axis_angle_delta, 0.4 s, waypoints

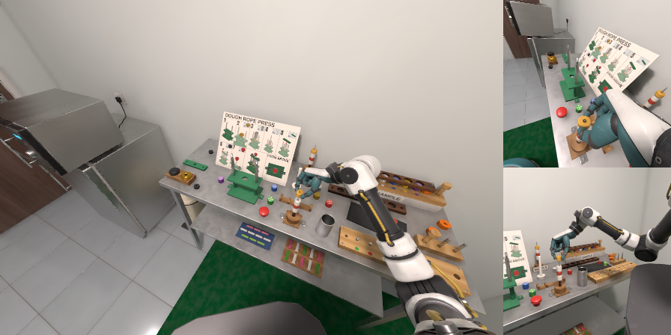R 467 -264 181, -11 44 -89, 97 24 0, 11, tips 16 29 124, 16 64 124, 7 45 63, -10 43 56, -22 42 51. Base. Camera 76 -19 688, 73 -12 -67, -16 -99 0

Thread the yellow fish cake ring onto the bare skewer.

position: 0.0 0.0 -2.6; rotation: -0.84 -0.37 -0.41 0.1; gripper: 0.0; thumb: 0.0 0.5 -0.2; index: 0.1 -0.6 -0.2; middle: 0.0 0.0 0.0; ring: 0.0 0.0 0.0; little: 0.1 -0.1 0.0
base: 0.0 0.0 0.0
